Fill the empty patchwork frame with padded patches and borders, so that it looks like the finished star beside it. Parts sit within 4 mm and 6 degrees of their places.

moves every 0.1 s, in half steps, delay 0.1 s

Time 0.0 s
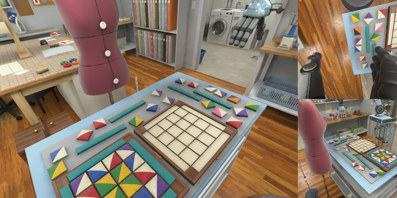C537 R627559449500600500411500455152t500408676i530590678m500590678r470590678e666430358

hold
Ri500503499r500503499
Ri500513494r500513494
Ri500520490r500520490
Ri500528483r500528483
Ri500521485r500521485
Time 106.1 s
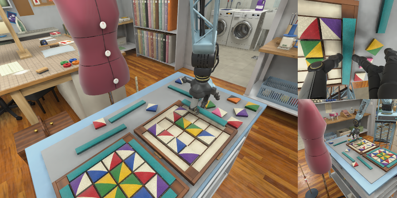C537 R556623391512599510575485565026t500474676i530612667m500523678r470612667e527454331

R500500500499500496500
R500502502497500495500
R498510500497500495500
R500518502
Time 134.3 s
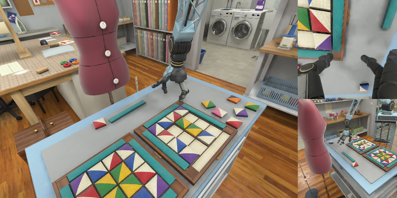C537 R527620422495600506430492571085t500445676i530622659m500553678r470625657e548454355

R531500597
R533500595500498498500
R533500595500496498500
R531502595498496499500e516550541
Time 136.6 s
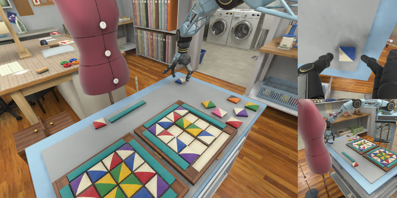C537 R549628486500600500424500565084t500445676i530623659m500552678r470625657e566500388

R500522500t500512500m500489500
R500518500t500512500m500489500
R500510500t500512500m500488500
R500504500t500512500m500488500
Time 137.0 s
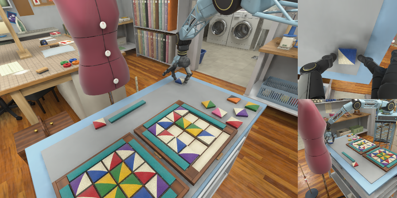C537 R549633486501600500424501565060t500457676i530624657m500540678r470625657e566504389

Rt500504500m500493500
Rt500502499i500497503m500495498r500497503
R500500498i500493506r500493506
R500488498i500493506r500493506
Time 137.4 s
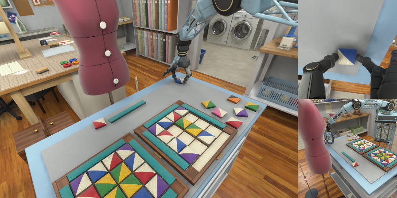C537 R549633486500600500424500565052t500461677i530624657m500536679r470625657e566504389

R500474498t500503499i500493505r500494505
R500462492i500494504r500495504
R499460480500502500500i500494504r500496503
R498462457502504501500
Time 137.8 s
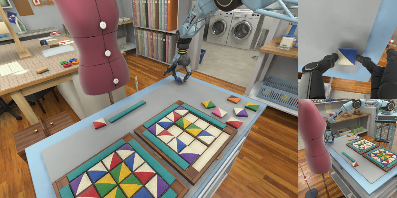C537 R549629486500600500424500565052t500460676i530615664m500536678r470617664e566499388

R498466433503504503500
R497472410503502503500i500498501r500498501e480400458
R498480396503504503500e480402451
R496490390503504503500i500499501r500497502e485412452
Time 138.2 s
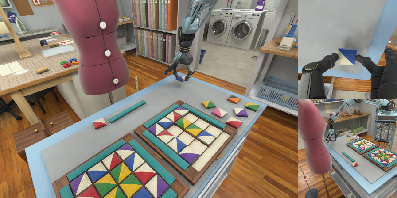C537 R549622473498600502426497567052t500460676i530611667m500536678r470614666e563480381

R498494389501504504500
R499496391501504504500
R499498391501504504500
R496500390503504503500
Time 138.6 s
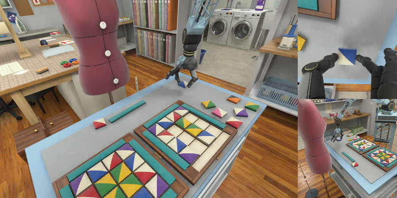C537 R548620449495600505428493569052t500460676i530611668m500536678r470611668e562463372

R496500390503504503500
R497500392503504503500
R497500392501504504500
R496500390501504504500
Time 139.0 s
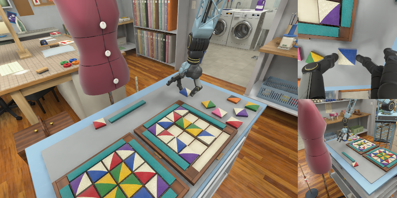C537 R547620426492599509430488571052t500460676i530610668m500536678r470611668e564450365

R499500391503504503500
R499500393503504503500
R498500398501504504500
R498504412501504504500
